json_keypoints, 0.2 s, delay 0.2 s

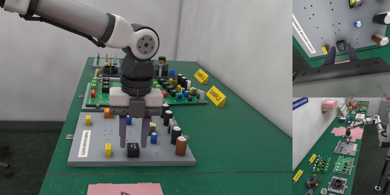R 680 -261 34, 0 0 -100, 100 0 0, 36. Base. Camera 620 -818 342, 14 93 -34, 99 -12 7
{"arm": {"points": [680.0, -261.1, 153.8, 652.5, -260.8, 33.7, 708.3, -261.0, 33.9]}, "base": [0.0, 0.0, 0.000]}

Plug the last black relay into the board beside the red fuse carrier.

{"arm": {"points": [680.3, -260.3, 139.2, 652.6, -260.0, 19.1, 708.5, -260.1, 19.3]}, "base": [0.0, -0.2, 0.000]}
